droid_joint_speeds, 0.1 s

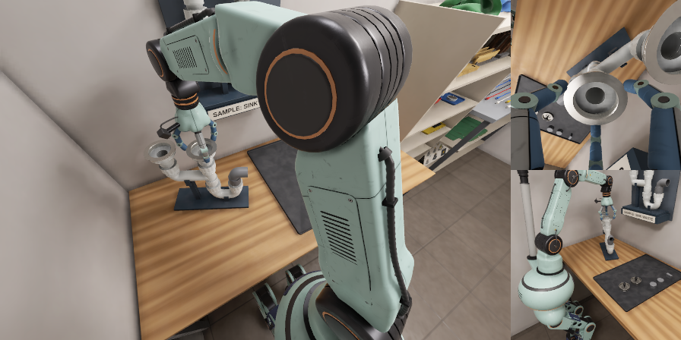R joints -16 16 82 -3 73 17, 486 132 317, 0 0 -100, 100 -2 0, 91, tips 0 -54 147, 47 26 147, -46 26 147. Torso joints 246. Base. Camera 42 174 708, 56 -30 -78, -47 -88 0

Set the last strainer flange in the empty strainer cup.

[0.00, -0.01, 0.01, 0.00, 0.00, 0.00, 0.46, 0.000, 0.000, 0.000, 0.000, 0.000, 0.000, 0.000, 0.000, 0.000, 0.000, 0.000, 0.000, 0.00]
